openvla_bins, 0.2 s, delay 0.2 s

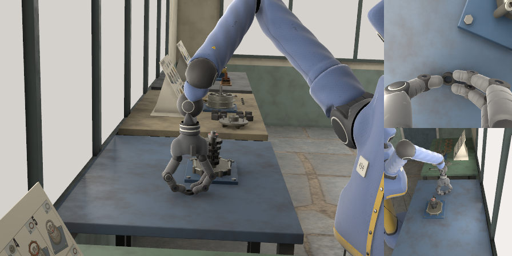R -9 189 1681, -2 98 22, 97 -4 24, 17, tips 0 -21 158, 15 19 160, -15 18 161. Base. Camera 567, 3 -97 -22

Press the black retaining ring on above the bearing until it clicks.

128 126 128 128 128 128 5 128 128 128 128 128 128 128 128 128 128 128 128
